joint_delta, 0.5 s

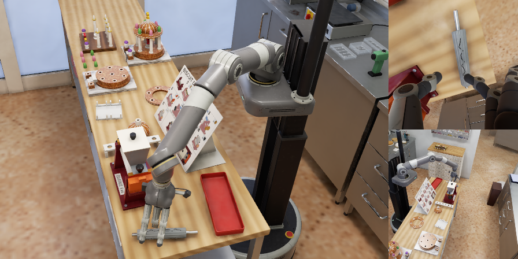R joints -48 66 0 56 -25 69 -41, 551 525 94, 5 -6 -100, 29 96 -5, 51, tips 0 -39 176, 30 122 159, 0 36 178, -30 124 157. Torso joints 898. Base. Camera 625 1538 1333, -14 -76 -64, -99 13 5

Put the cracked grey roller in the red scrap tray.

R515552549441495501374501t500500500i500504497m500500500r500500500 B500500500
